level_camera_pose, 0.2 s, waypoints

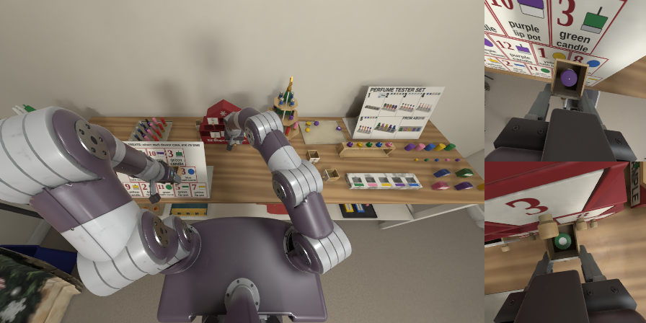R -39 694 584, 1 95 31, 100 1 -3, 52. L -291 596 296, 0 97 26, 100 -1 0, 52. Base. Head 0 57. Camera 788, 0 84 54, 100 0 0
R490673396501595531600501497052 L427649324500597526600499500052 B500500500 E500500

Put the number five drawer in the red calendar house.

R491673398500596529600500500042 L427649324500597525600500500042 E502500
